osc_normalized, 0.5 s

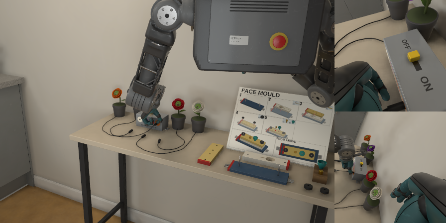R 391 -1 383, 0 0 -100, 81 59 -1, 96, tips 15 -12 123, 21 106 124, 4 106 125, -13 107 122. L 543 360 40, 21 -41 -89, -25 -90 35, 11, tips 18 -29 107, 17 -66 108, 6 -44 73, -10 -40 65. Camera -984 141 661, 94 10 -33, 11 -99 2

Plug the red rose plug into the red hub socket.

[0.000, 0.000, 0.000, 0.000, 0.000, 0.000, -1.00, 0.000, 0.000, 0.000, 0.000, 0.000, 0.000, 0.000, 0.000, 0.000, 0.000, 0.000, 0.000, -0.336, -0.033, 0.131, 0.241, -0.061, 0.154, 0.79, 0.000, 0.000, 0.000, 0.000, 0.008, 0.000, 0.000, 0.000, 0.000, 0.000, 0.004, 0.007]
